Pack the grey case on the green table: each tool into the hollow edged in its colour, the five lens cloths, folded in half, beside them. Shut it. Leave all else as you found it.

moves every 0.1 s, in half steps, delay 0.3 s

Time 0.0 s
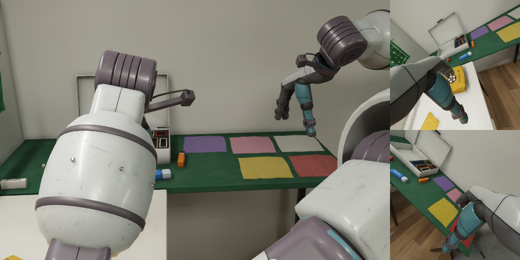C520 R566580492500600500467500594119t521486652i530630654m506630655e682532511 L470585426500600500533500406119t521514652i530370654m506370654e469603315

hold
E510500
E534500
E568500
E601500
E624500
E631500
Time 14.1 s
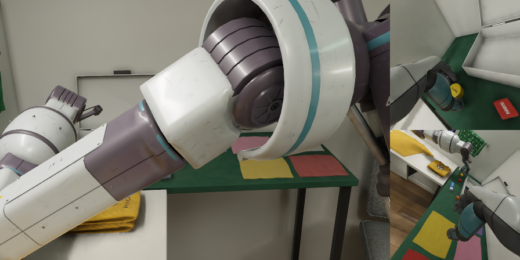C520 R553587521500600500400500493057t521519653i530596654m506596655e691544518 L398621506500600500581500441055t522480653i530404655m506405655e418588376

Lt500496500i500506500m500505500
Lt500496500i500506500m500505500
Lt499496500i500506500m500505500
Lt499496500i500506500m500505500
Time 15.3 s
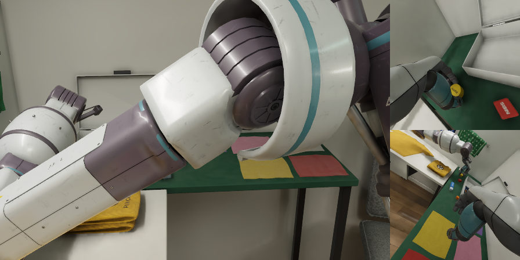C520 R553587521500600500400500493057t521519653i530596654m506596655e691544518 L398621506500600500581500441037t521474653i530417655m506418654e418588376

Lt500492499
Lm500502499
hold
L500494500
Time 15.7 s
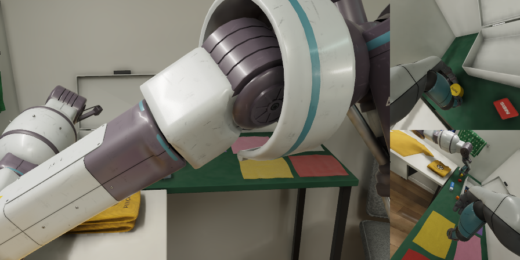C520 R553587521500600500400500493057t521519653i530596654m506596655e691544518 L398621506500600500581500441036t521473653i530417655m506418655e418588376

L500482500
L500466500
L500452500
L502438501
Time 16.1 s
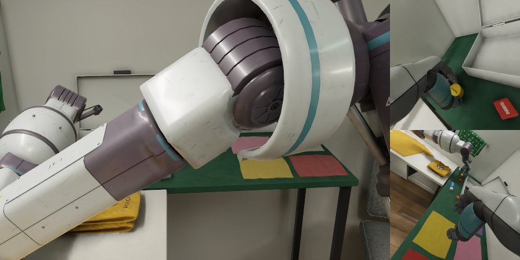C520 R553587521500600500400500493057t521519653i530596654m506596655e691544518 L398619506500600500581500441036t521474653i530417655m506418654e417588377

L503424505
L516424516e489480538
L533436533e496490554
L549456547e505504569
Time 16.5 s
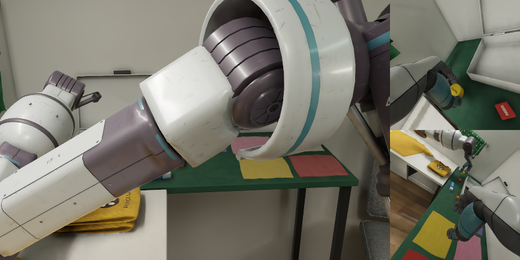C520 R553587521500600500400500493057t521519653i530596654m506596655e691544518 L398607507500600500581500441036t521474653i530417655m506418654e415584379

L557478556e512514576
L560494559e519518576
L562500560e524518575
L562502560e525516573
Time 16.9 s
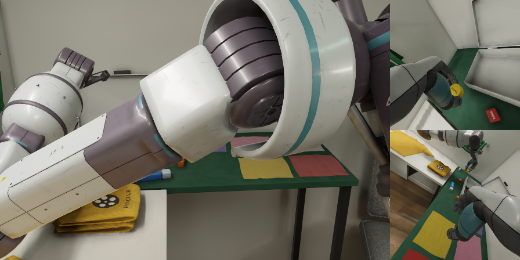C520 R553587521500600500400500493057t521519653i530596654m506596655e691545518 L407597515500600500581500441036t521474653i530417655m506418654e416584392

L562502560e526516574
L562502560e528514573
L565502560e530510573
L564500561e532508571
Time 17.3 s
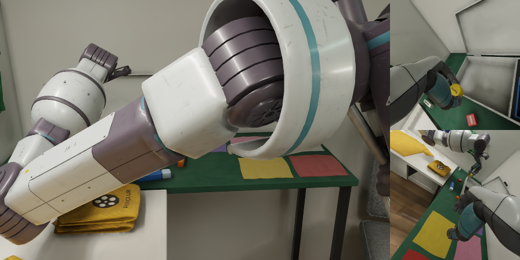C520 R553587521500600500400500493057t521519653i530596654m506596655e691544518 L419597527500600500581500441036t521474653i530417655m506418654e421588407

L562500560e533508570
L562500560e534506568
L562502560e537504568
L563502558502500501500e538502566
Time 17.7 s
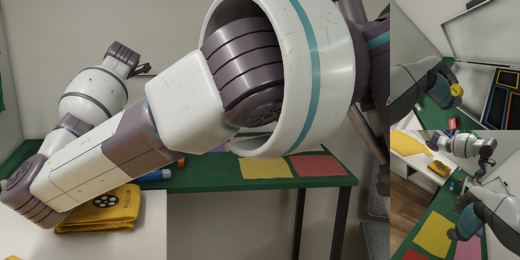C520 R553587521500600500400500493057t521519653i530596654m506596655e691544518 L434598541500600500581499441036t521474653i530417655m506418654e427590422

L563502558e540500565
L562502560e540498565
L561508561t502491499i500507498e542498562
L552520554
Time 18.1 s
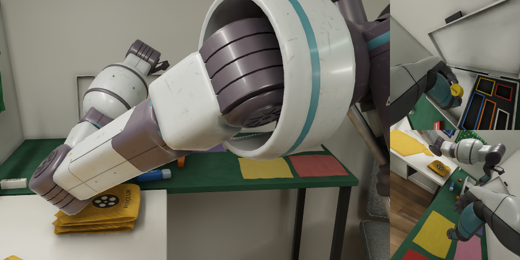C520 R553587521500600500400500493057t521519653i530596654m506596655e691544518 L447598554500600500581500441036t521474653i530417655m506418654e435590436

L533532541
L515538526t501490498
L504534514t501489498i499507498m500502499
L499522507i499508498
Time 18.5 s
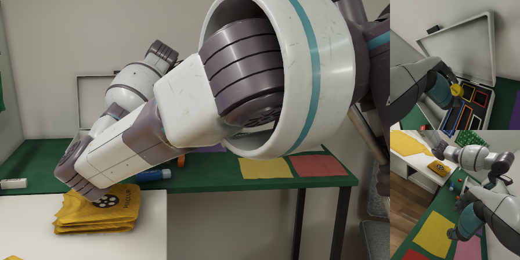C520 R553587521500600500400500493057t521519653i530596654m506596655e691544518 L456603564500600500581500441036t521474653i530417655m506418654e443591446

L500512503
R500500500
hold
hold
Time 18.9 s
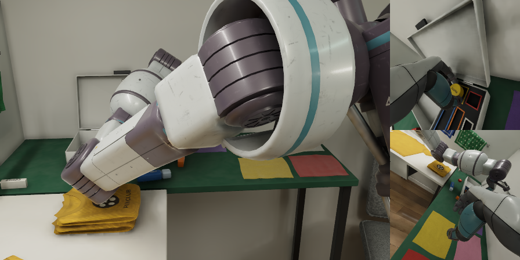C520 R553587521500600500400500493057t521519653i530596654m506596655e691544518 L456607566500600500581500441036t521473653i530417655m506418654e445593446

L500502500500500497500
L500502500500500494500
L499504502499500492500
L499504502499500492500
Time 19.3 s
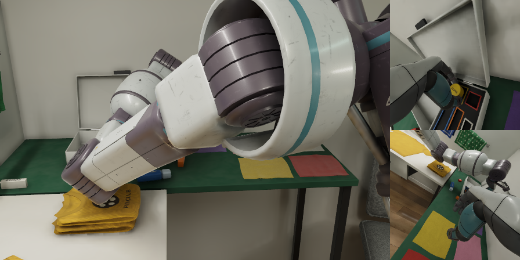C520 R553587521500600500400500493057t521519653i530596654m506596655e691544518 L456607566501600500581499441036t521473653i529417655m506418654e445593446

L499508502
L500510500500500497500
L500510500
L500508500
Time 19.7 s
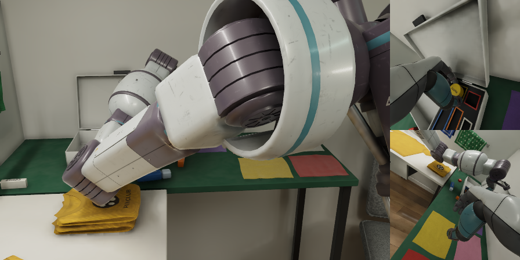C520 R553587521500600500400500493057t521519653i530596654m506596655e691544518 L456608566506600500581495441036t521473653i529417655m506418654e445593446

hold
hold
hold
Lt500495499i500504499m500501500
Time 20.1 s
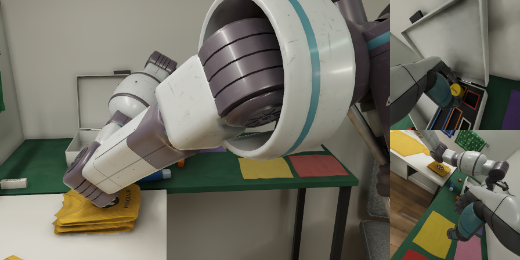C520 R553587521500600500400500493057t521519653i530596654m506596655e691544518 L456610566506600500581495441036t521473653i529417655m506418654e446594445

L501498498t500499500i500501500m500501500
Lt500501500i500499500m500499500
L501500498i500499500
Lt500501500i500499500m500498500
Lt500501500i500499500
Lt500502500i500497500m500497500
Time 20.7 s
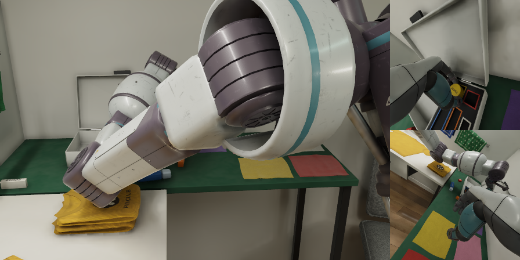C520 R553587521500600500400500493057t521519653i530596654m506596655e691544518 L457610566506600500581495441038t521475653i530416655m506417654e445594445

Lt501500500i500495500m500495500
L500498500t500499500
L500490500t500498500m500496500
L498480499
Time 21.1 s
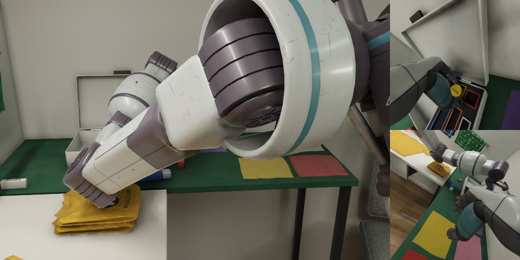C520 R553587521500600500400500493057t521519653i530596654m506596655e691544518 L457610566506600500581495441042t521476653i530413655m506414654e446594445

L498466496m500499500e491482508
L496456492t500499500e486480507
R500500500 L488456474e479488488
L477468452503502500500e470500461
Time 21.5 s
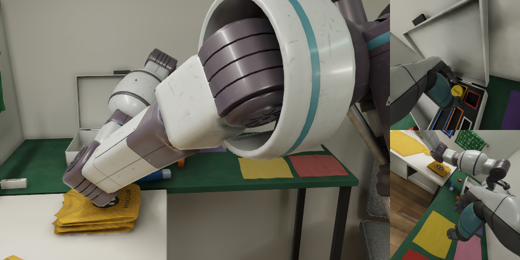C520 R553587521500600500400500493057t521519653i530596654m506596655e691544518 L456605565506600500581495441044t521474653i530411655m506411654e445593446

L467482436506504500500e461510438
L463494429507504498500e459516424
L462502427507504498500
L462500427506506500500
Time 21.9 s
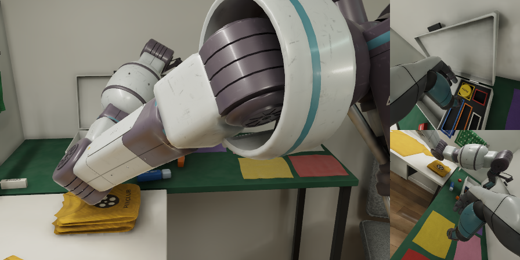C520 R553587521500600500400500493057t521519653i530596654m506596655e691544518 L452599555506600503580497440043t521474653i530411655m506411654e439592439

L464504428504506498500
L464502428504504498500
L464502428506504500500
L464502428506504500500e466496406
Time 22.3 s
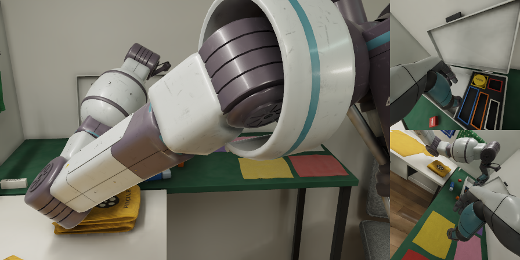C520 R553587521500600500400500493057t521519653i530596654m506596655e691544518 L445599542506600507578499437043t521474653i530411655m506411654e431595422

L462502427507504498500
L462502427507504498500
L462504427506506500500
L464508431506506500500
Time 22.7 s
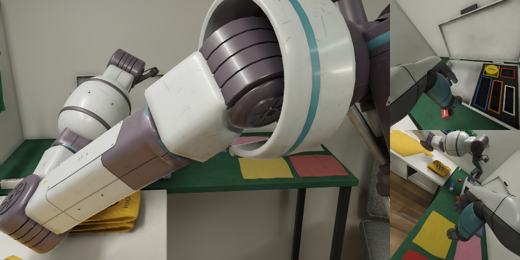C520 R553587521500600500400500493057t521519653i530596654m506596655e691544518 L436599525507599512576503435043t521474653i530411655m506411654e425595402

L470526443504504498500
L478544458504502498500
L488554480
L495552493
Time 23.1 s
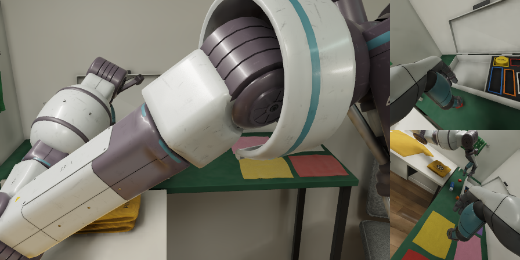C520 R553586521500600500400500493057t521519653i530596654m506596655e691544518 L430603512508598516573505432043t521474653i530411655m506411654e421593382

L502542501e506508490
L500528503
L500514500
hold
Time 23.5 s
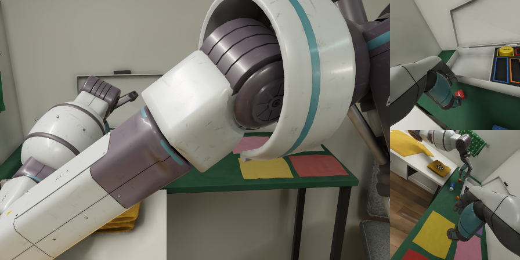C520 R553587521500600500400500493057t521519653i530596654m506596655e691544518 L429612511508598516573505432043t521474653i530411655m506411654e422595375

hold
hold
L502506501
L500510503
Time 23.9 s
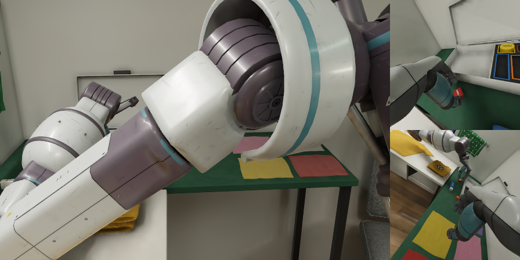C520 R553587521500600500400500493057t521519653i530596654m506596655e691544518 L429613511508598516573505432043t521474653i530411655m506411654e422595374

L500518503
L500520503
L502524501
L499524502
L499520502
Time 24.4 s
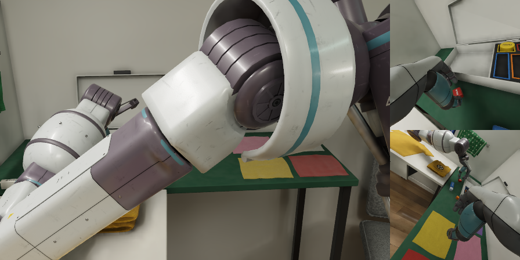C520 R553587521500600500400500493057t521519653i530596654m506596655e691544518 L429616511508598516573505432043t521474653i530411655m506411654e423596374

L500514500
hold
L500502500
hold
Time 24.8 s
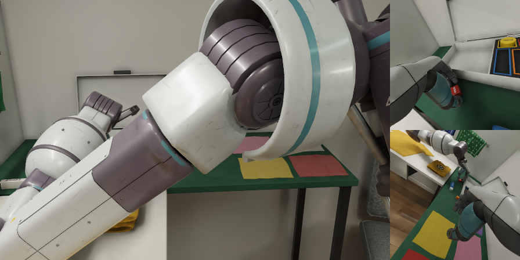C520 R553587521500600500400500493057t521519653i530596654m506596655e691544518 L429621511508598516573505432043t521474653i530411655m506411654e424597373

hold
Lt500498500i500503500m500501501
Lt500495500i500506500m500504501
Lt500495500i500506500m500505500
Lt500496500i500506500m500506500
Lt500496500i500506500m500506500
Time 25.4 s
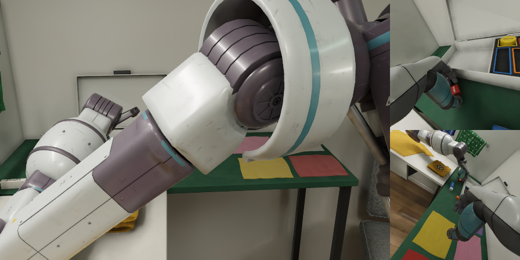C520 R553587521500600500400500493057t521519653i530596654m506596655e691544518 L429621511508598516573505432041t521473653i530412655m506411655e424598373

Lt500496500i500506500m500505500
Lt500496500i500507500m500506500
Lt500499499i500503499m500501499
Lt500495499i500504498m500501499
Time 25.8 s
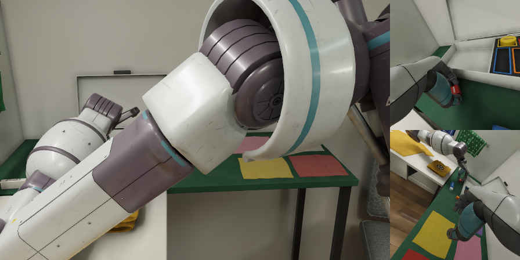C520 R553587521500600500400500493057t521519653i530596654m506596655e691544518 L429621511508598516573505432029t521468653i530419655m506418655e424598373

Lt501490498i500505498m500502499
Lt501489498i500506498
Lt501489498m500503499
Li500507498
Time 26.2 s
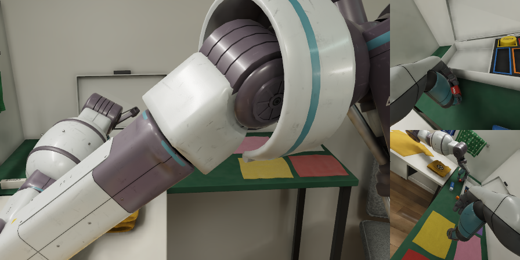C520 R553587521500600500400500493057t521519653i530596654m506596655e691544518 L429621511508598516573505432027t521468653i530422655m506420654e424598373

hold
hold
L500488500
L501476498
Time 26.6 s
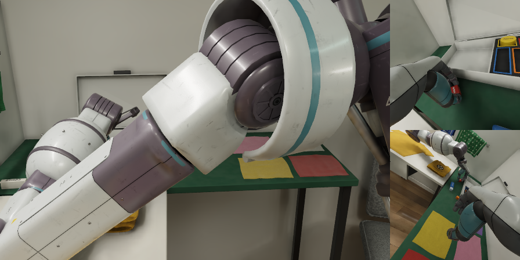C520 R553587521500600500400500493057t521519653i530596654m506596655e691544518 L429621511508598516573505432026t521467653i530422655m506420654e424598373

L501458498
L500446497
L502430501e482476521
L506422505e481474531
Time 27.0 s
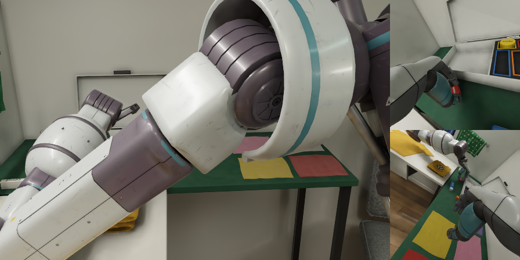C520 R553587521500600500400500493057t521519653i530596654m506596655e691544518 L429615511508598517573505432026t521467653i530422655m506420654e424596374

L517432520500506500500
L529452534500514500500
L540474549498522499500
L545488559498528499500
